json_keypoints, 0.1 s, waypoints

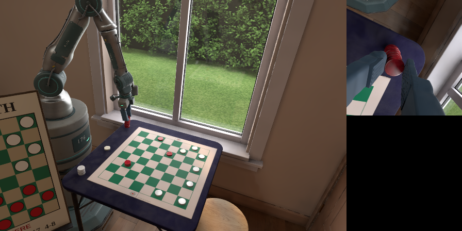R 318 228 783, -3 23 -97, -8 97 23, 29. Base. Camera 856 -853 1484, -21 84 -50, 96 28 7
{"arm": {"points": [321.2, 200.6, 899.9, 319.4, 204.2, 777.5, 315.6, 251.9, 788.8]}, "base": [0.0, 0.0, 0.000]}

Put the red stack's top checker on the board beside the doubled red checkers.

{"arm": {"points": [321.5, 200.4, 910.1, 319.5, 208.9, 788.8, 316.4, 247.1, 798.0]}, "base": [-0.1, -0.8, -0.001]}
